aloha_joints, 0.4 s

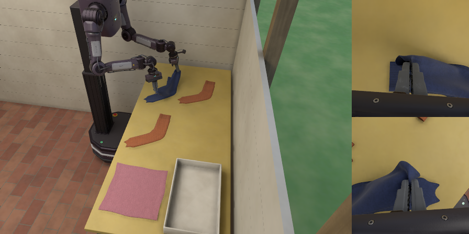R joints 0 20 -35 99 11 -86 76, 431 -170 113, 19 -23 -96, -77 -64 0, 3. L joints 10 -6 -18 78 28 -71 -6, 549 117 113, 29 3 -96, 8 -100 0, 2. Torso joints 930. Base. Camera 787 -1697 1280, -10 73 -68, 99 16 3
[0.179, -0.096, -0.309, 1.357, 0.491, -1.246, -0.097, 0.02, 0.005, 0.351, -0.612, 1.729, 0.183, -1.508, 1.334, 0.03, 0.930, 0.000, 0.000, 0.000]

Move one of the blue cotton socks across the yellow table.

[0.089, -0.119, -0.236, 1.301, 0.416, -1.093, -0.092, 0.00, -0.020, 0.356, -0.712, 1.617, 0.234, -1.371, 1.391, 0.01, 0.930, 0.000, 0.000, 0.000]
